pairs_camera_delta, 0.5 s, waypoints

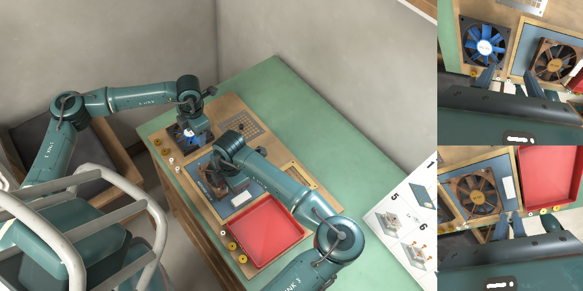R 29 115 1005, 2 54 84, 56 69 -46, 13. L -70 -32 1126, 3 54 84, 56 68 -46, 61. Base. Camera 1854, -3 -54 -84

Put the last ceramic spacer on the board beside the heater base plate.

R: position x=-39 y=+82 z=+24 rotation rx=-0.4 ry=+0.2 rz=-0.2 grip=-13 | L: position x=+12 y=+2 z=+25 rotation rx=+0.4 ry=+0.0 rz=-0.1 grip=+49 | base forward=+0 left=+0 turn_left=+0.0
